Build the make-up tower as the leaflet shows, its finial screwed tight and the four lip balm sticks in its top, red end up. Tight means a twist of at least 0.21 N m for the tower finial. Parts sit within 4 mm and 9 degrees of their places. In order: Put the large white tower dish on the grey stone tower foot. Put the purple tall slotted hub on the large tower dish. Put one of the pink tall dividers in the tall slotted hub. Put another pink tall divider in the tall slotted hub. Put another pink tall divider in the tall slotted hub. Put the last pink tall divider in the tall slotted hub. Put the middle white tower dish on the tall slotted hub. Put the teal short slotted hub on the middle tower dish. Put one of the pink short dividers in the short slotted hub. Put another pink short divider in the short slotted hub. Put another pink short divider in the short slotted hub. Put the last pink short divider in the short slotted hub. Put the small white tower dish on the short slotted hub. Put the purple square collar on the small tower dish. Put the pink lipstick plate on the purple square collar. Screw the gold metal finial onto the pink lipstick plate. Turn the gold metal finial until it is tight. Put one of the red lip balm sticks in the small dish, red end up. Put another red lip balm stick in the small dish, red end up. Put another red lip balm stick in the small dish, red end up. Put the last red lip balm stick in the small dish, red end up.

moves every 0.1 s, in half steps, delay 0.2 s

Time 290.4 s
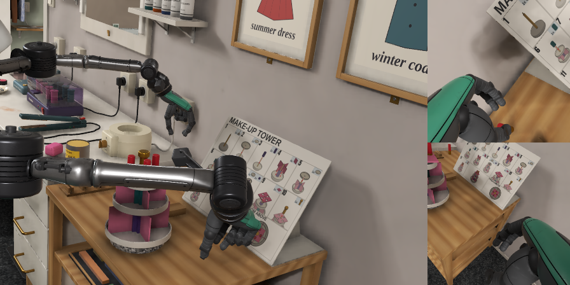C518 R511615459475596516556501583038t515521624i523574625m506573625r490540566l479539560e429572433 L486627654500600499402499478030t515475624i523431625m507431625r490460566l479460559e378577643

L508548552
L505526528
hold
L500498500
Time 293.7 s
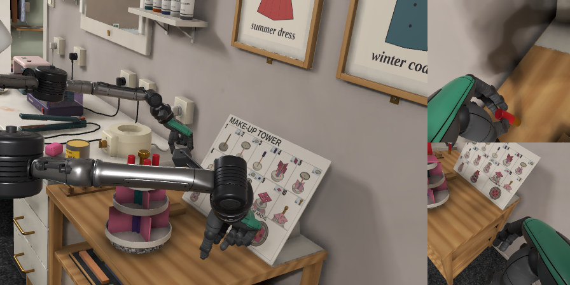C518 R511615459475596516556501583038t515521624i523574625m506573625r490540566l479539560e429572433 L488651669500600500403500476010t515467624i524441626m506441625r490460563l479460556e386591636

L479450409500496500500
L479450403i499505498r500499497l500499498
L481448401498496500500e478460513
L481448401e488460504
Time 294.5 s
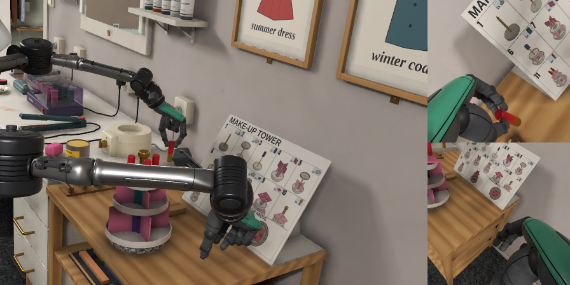C518 R511615459475596516556501583038t515521624i523574625m506573625r490540566l479539560e429572433 L481629634500600500404500472010t515467624i524442625m506442625r490459557l478459552e374573645

L483448400498498500500
L481448403498498500500e519466477
L481450401500496502500e523462471
L481452401e525466469
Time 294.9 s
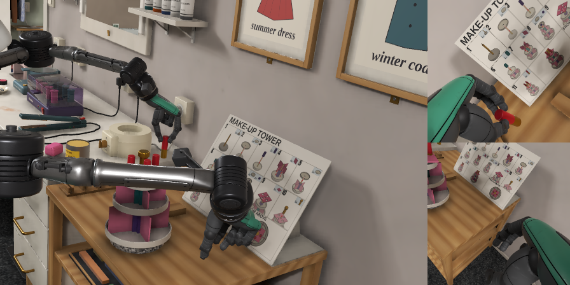C518 R511615459475596516556501583038t515521624i523574625m506573625r490540566l479539560e429572433 L476618613500600500405500470010t515467624i524442625m506442625r490458556l478458551e375568643

L481460399500498500500e527470465
L481462397500498500500e529466459
L479468395500496502500
L479470393
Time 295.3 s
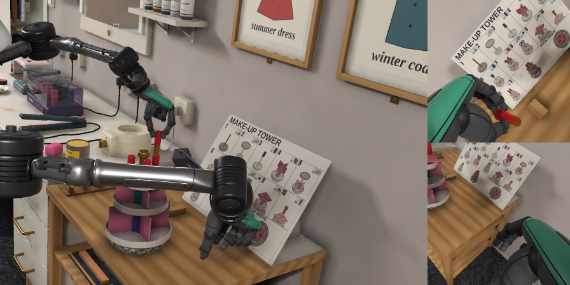C518 R511615459475596516556501583038t515521624i523574625m506573625r490540566l479539560e429572433 L472608592500600500405500468010t515467624i524442625m506442625r490458556l478458551e380560637

L479478393498498500500
L481482399498498500500e530478445
L484498422500498500500e525484453
L488512448500498500500e517492467
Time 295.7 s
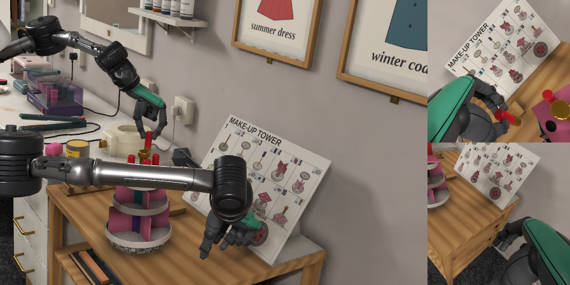C518 R511615459475596516556501583038t515521624i523574625m506573625r490540566l479539560e429572433 L467602569500600500406500465010t515467624i524442625m506442625r490458556l478458551e388555626

L493512474e512502484
L498504492e504500494
hold
hold
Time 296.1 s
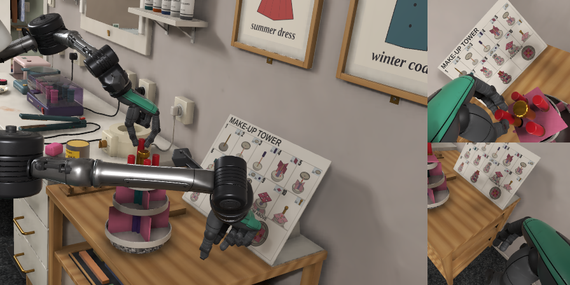C518 R511615459475596516556501583038t515521624i523574625m506573625r490540566l479539560e429572433 L465603557500600500407500464010t515467624i524442625m506442625r490458556l478458551e392553618

L498500500502500498500
L498502500506500496500
L498504500
L500508500502500498500
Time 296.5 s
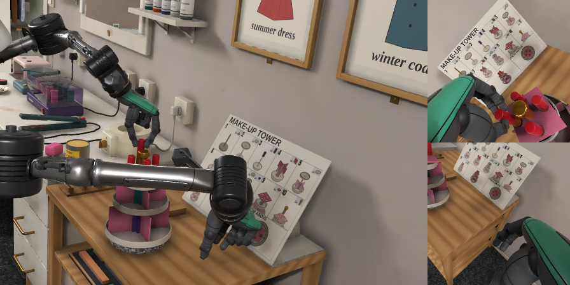C518 R511615459475596516556501583038t515521624i523574625m506573625r490540566l479539560e429572433 L465604557500600500407500464010t515467624i524442625m506442625r490458556l478458551e391552618

L500512500
L498512500
hold
L500502500
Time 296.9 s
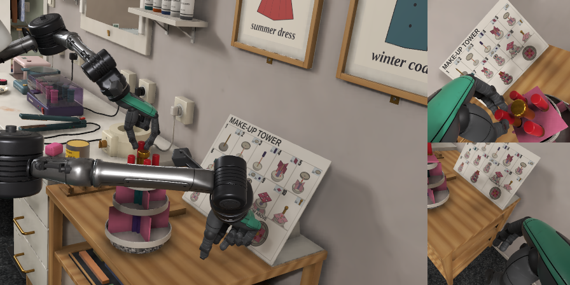C518 R511615459475596516556501583038t515521624i523574625m506573625r490540566l479539560e429572433 L465605557502600503407503464010t515467624i524442625m506442625r490458556l478458551e392552618

hold
hold
L500508500502500500500
L498518498502500498500
L498522498
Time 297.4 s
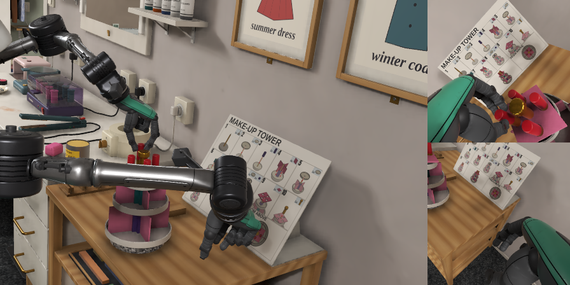C518 R511615459475596516556501583038t515521624i523574625m506573625r490540566l479539560e429572433 L465606557502600503407503464010t515467624i524442625m506442625r490458556l478458551e392553618

L500518500
L500510500
hold
Lt502490497m500505497r500499499
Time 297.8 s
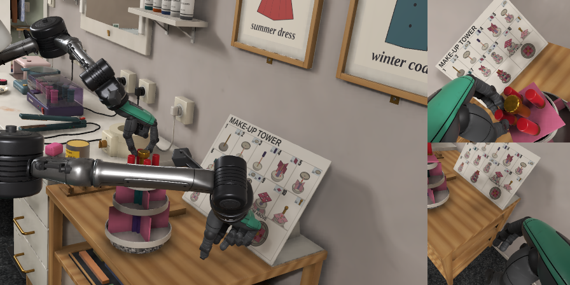C518 R511615459475596516556501583038t515521624i523574625m506573625r490540566l479539560e429572433 L465610557503600503407504464010t515467624i524442625m506442625r490458556l478458551e393554618

hold
Lt501493498i499504499m500504498r500499500
Lt500498500i500501500m500501500r500501500
Lt499500500i500499500m500499501
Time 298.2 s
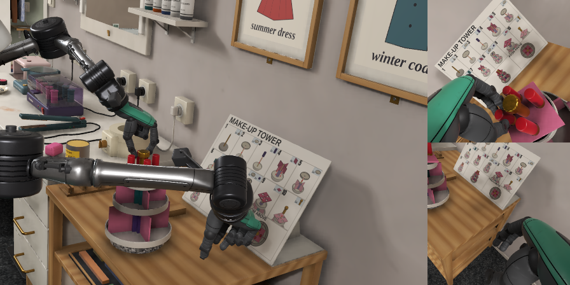C518 R511615459475596516556501583038t515521624i523574625m506573625r490540566l479539560e429572433 L465611557503600503407504464010t515467624i524442625m506442625r490457556l478458551e393555618

Lt499501500i500499500m500499500
Lt500502500i500498500m500498500
Lt500502500i500498500m500497500
Lt500506500i500493500m500492500r500500502l500501501
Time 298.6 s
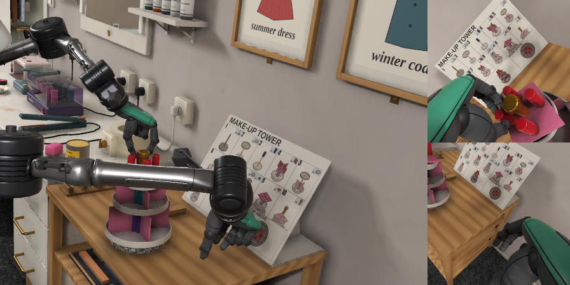C518 R511615459475596516556501583038t515521624i523574625m506573625r490540566l479539560e429572433 L465611557503600503407504464013t515469624i524441625m506441626r490458556l478458551e393555618

Li500493500m500492500r500500504
Lt500503500i500494500r500499505l501502505
Lr500501506l501501504
L500494500r500500504l501502504
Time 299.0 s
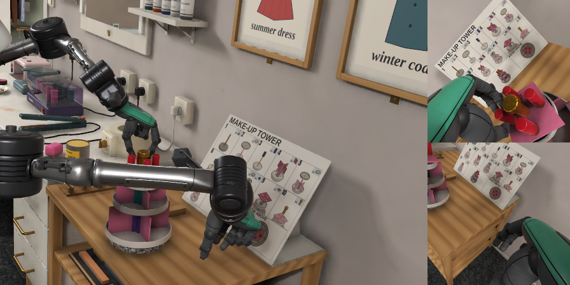C518 R511615459475596516556501583038t515521624i523574625m506573625r490540566l479539560e429572433 L465611557503600503407504464025t514474624i524435625m507434625r490458558l478459552e393555618

L500468500l501502503
L494440502r500500502l501501503
L470430513e474468513
L443436524e459466531
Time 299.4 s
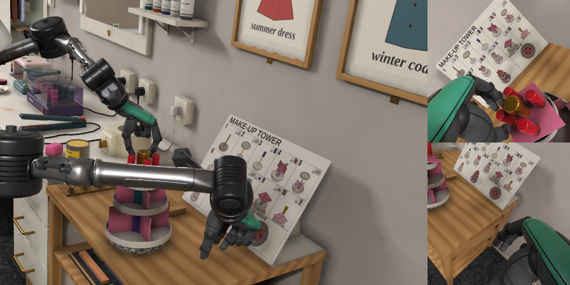C518 R511615459475596516556501583038t515521624i523574625m506573625r490540566l479539560e429572433 L465608557503600503407504464028t514474624i524432625m507431625r490459563l479462557e392554618

L423444532r500501501l500499501
L413452537
L423460532r500501501
L441470524
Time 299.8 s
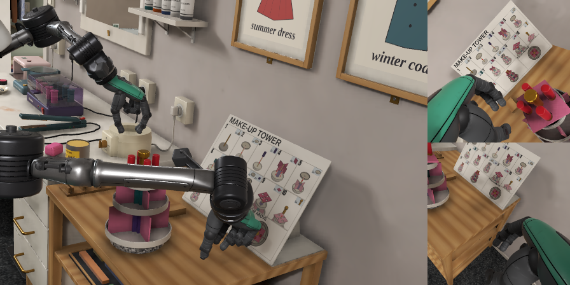C518 R511615459475596516556501583038t515521624i523574625m506573625r490540566l479539560e429572433 L454595561503600503407504464028t514474624i524432625m507431625r490459565l479462559e384548624

L466484513
hold
hold
hold
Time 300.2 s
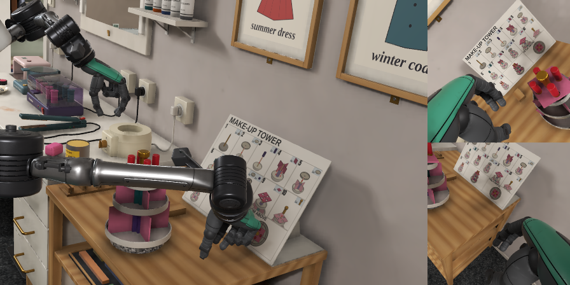C518 R511615459475596516556501583038t515521624i523574625m506573625r490540566l479539560e429572433 L442588567504600503407505464028t514474624i524432625m507431625r490460566l479461559e376546632

hold
hold
hold
hold
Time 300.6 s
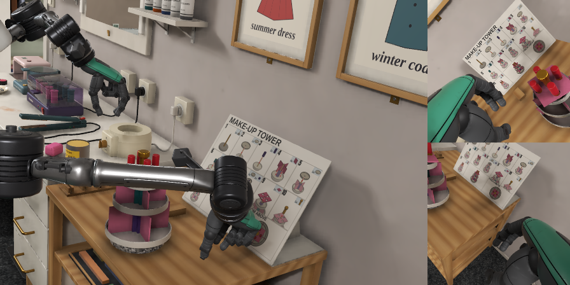C518 R511615459475596516556501583038t515521624i523574625m506573625r490540566l479539560e429572433 L442588567503600504407504464028t514474624i524432625m507431625r490460566l479461559e376546632

hold
hold
hold
hold
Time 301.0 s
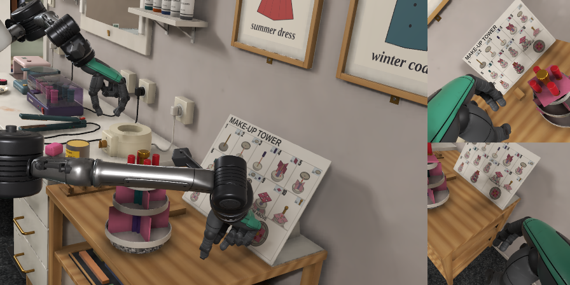C518 R511615459475596516556501583038t515521624i523574625m506573625r490540566l479539560e429572433 L442588567503600504407504464028t514474624i524432625m507431625r490460566l479461559e376546632

hold
hold
hold
hold
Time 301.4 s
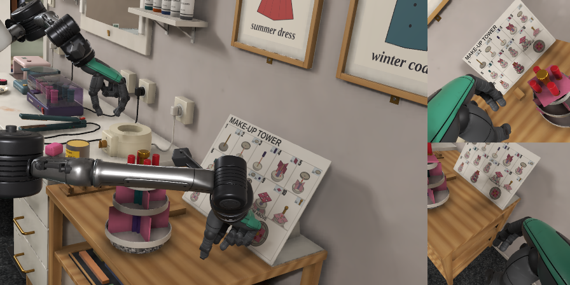C518 R511615459475596516556501583038t515521624i523574625m506573625r490540566l479539560e429572433 L442588567503600504407504464028t514474624i524432625m507431625r490460566l479461559e376546632

done
